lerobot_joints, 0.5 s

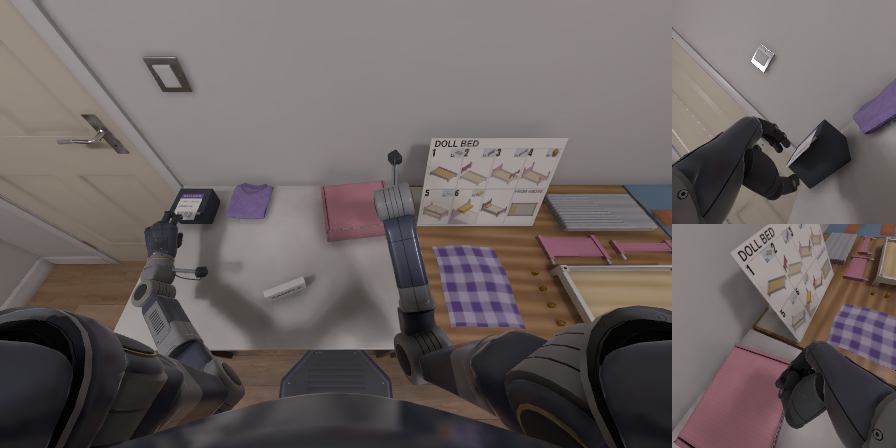R joints -27 18 11 102 -26 -91 104, 532 -139 949, 52 38 -76, 19 -93 -33, 0, tips 21 44 80, 17 48 125, 6 44 74, -10 40 66, -22 39 60. L joints 70 7 -23 70 110 -36 -124, 506 501 871, 74 31 -60, -63 1 -77, 42, tips 15 -18 125, 24 -75 126, 6 -75 126, -10 -40 66, -22 -39 59. Torso joints 639. Base. Head 0 56. Camera 104 1 1488, 56 0 -83, 0 -100 0
{"right_j1.pos": -26.9, "right_j2.pos": 18.4, "right_j3.pos": 11.3, "right_j4.pos": 102.3, "right_j5.pos": -26.2, "right_j6.pos": -90.8, "right_j7.pos": 103.9, "right_grip.pos": 0, "right_thumb_x.pos": 21.0, "right_thumb_y.pos": 44.4, "right_thumb_z.pos": 80.3, "right_index_x.pos": 17.4, "right_index_y.pos": 48.5, "right_index_z.pos": 124.8, "right_middle_x.pos": 6.1, "right_middle_y.pos": 43.9, "right_middle_z.pos": 74.3, "right_ring_x.pos": -9.8, "right_ring_y.pos": 39.9, "right_ring_z.pos": 66.1, "right_little_x.pos": -22.0, "right_little_y.pos": 39.1, "right_little_z.pos": 59.5, "left_j1.pos": 70.4, "left_j2.pos": 7.1, "left_j3.pos": -22.9, "left_j4.pos": 70.4, "left_j5.pos": 110.2, "left_j6.pos": -36.1, "left_j7.pos": -123.8, "left_grip.pos": 44, "left_thumb_x.pos": 14.9, "left_thumb_y.pos": -18.2, "left_thumb_z.pos": 124.5, "left_index_x.pos": 23.6, "left_index_y.pos": -74.9, "left_index_z.pos": 125.8, "left_middle_x.pos": 6.0, "left_middle_y.pos": -75.4, "left_middle_z.pos": 125.9, "left_ring_x.pos": -9.6, "left_ring_y.pos": -40.5, "left_ring_z.pos": 65.9, "left_little_x.pos": -21.7, "left_little_y.pos": -39.2, "left_little_z.pos": 59.5, "t1.pos": 638.7, "forward.pos": 0.0, "left.pos": 0.0, "turn_left.pos": 0.0, "pan.pos": 0.0, "tilt.pos": 56.0}

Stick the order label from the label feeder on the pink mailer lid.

{"right_j1.pos": -26.9, "right_j2.pos": 18.5, "right_j3.pos": 11.3, "right_j4.pos": 102.3, "right_j5.pos": -26.2, "right_j6.pos": -90.9, "right_j7.pos": 103.9, "right_grip.pos": 0, "right_thumb_x.pos": 21.3, "right_thumb_y.pos": 44.3, "right_thumb_z.pos": 80.5, "right_index_x.pos": 17.4, "right_index_y.pos": 48.3, "right_index_z.pos": 124.8, "right_middle_x.pos": 6.1, "right_middle_y.pos": 43.2, "right_middle_z.pos": 74.7, "right_ring_x.pos": -9.9, "right_ring_y.pos": 40.5, "right_ring_z.pos": 66.2, "right_little_x.pos": -22.0, "right_little_y.pos": 39.2, "right_little_z.pos": 59.5, "left_j1.pos": 67.4, "left_j2.pos": 13.2, "left_j3.pos": -26.5, "left_j4.pos": 62.6, "left_j5.pos": 121.3, "left_j6.pos": -32.4, "left_j7.pos": -130.9, "left_grip.pos": 34, "left_thumb_x.pos": 15.0, "left_thumb_y.pos": -23.3, "left_thumb_z.pos": 124.5, "left_index_x.pos": 23.6, "left_index_y.pos": -70.5, "left_index_z.pos": 125.8, "left_middle_x.pos": 5.9, "left_middle_y.pos": -70.7, "left_middle_z.pos": 124.8, "left_ring_x.pos": -9.6, "left_ring_y.pos": -40.5, "left_ring_z.pos": 65.7, "left_little_x.pos": -21.4, "left_little_y.pos": -39.6, "left_little_z.pos": 59.1, "t1.pos": 638.1, "forward.pos": 0.0, "left.pos": 0.0, "turn_left.pos": 0.0, "pan.pos": 0.0, "tilt.pos": 56.0}
